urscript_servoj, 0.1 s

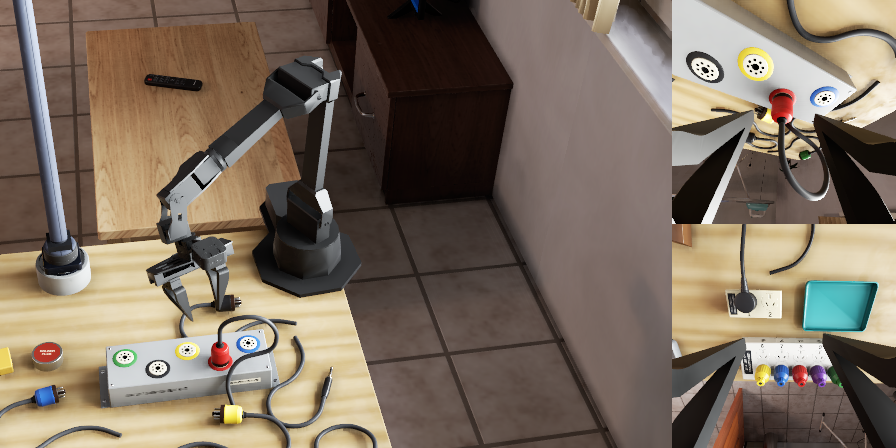R joints 0 -4 99 0 85 1, 396 -470 981, 0 0 -100, 1 100 0, 66. L joints 65 -5 117 -30 67 96, 282 221 915, 43 16 -89, -34 94 0, 52. Camera 1593 -9 2239, -72 25 -65, 29 96 5
servoj([0.0009, -0.0738, 1.7356, -0.0017, 1.4782, 0.0100]) # right
rq_move(0) # right
servoj([1.1260, -0.0838, 2.0494, -0.5161, 1.1779, 1.6690]) # left
rq_move(55) # left

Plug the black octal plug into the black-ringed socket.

servoj([1.0541, -0.1696, 2.1141, -0.3238, 1.0649, 1.2543]) # left
rq_move(56) # left
